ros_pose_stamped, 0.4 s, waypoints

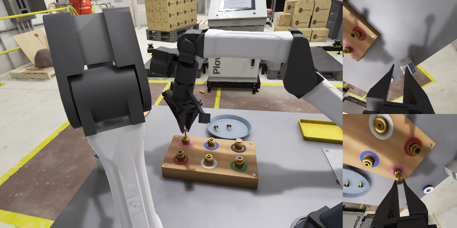R 380 75 93, 21 11 -97, -6 99 10, 16. L 369 267 139, 9 -3 -100, 9 100 -2, 28. Camera -110 317 467, 80 -33 -50, -42 -90 -8
right_pose: {position: {x: 0.3801, y: 0.0751, z: 0.0930}, orientation: {x: -0.027, y: 0.993, z: 0.052, w: 0.106}}
right_gripper: {position: 0.0158}
left_pose: {position: {x: 0.3686, y: 0.2669, z: 0.1395}, orientation: {x: 0.046, y: 0.998, z: -0.011, w: 0.045}}
left_gripper: {position: 0.0282}

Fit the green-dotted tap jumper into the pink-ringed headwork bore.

right_pose: {position: {x: 0.3814, y: 0.0756, z: 0.0922}, orientation: {x: -0.027, y: 0.993, z: 0.052, w: 0.105}}
right_gripper: {position: 0.0123}
left_pose: {position: {x: 0.3686, y: 0.2668, z: 0.1395}, orientation: {x: 0.046, y: 0.998, z: -0.011, w: 0.045}}
